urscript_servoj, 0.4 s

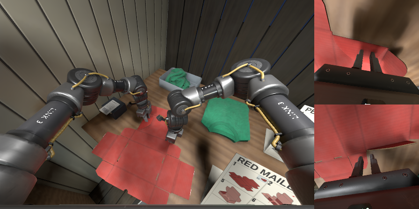R joints 90 9 -115 111 -66 -12 121, 426 -78 60, 5 2 -100, 93 -37 4, 20. L joints 85 3 -120 60 -55 17 41, 590 67 19, -6 -15 -99, 93 -37 0, 20. Torso joints 850. Base. Head 0 48. Camera 128 1 665, 67 0 -74, 0 -100 0
servoj([1.5664, 0.1648, -2.0065, 1.9317, -1.1466, -0.2029, 2.1102]) # right
rq_move(208) # right
servoj([1.4834, 0.0491, -2.0966, 1.0531, -0.9554, 0.2966, 0.7200]) # left
rq_move(209) # left
set_torso([0.850])
set_base([0.000, 0.000, 0.0000])
set_head([0.0002, 0.8312])

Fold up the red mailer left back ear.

servoj([1.5021, -0.0003, -2.0281, 1.9065, -1.1313, -0.5089, 2.2714]) # right
servoj([1.4793, 0.0498, -2.1000, 1.0479, -0.9537, 0.2971, 0.7166]) # left
set_torso([0.848])
set_base([0.000, 0.000, 0.0005])
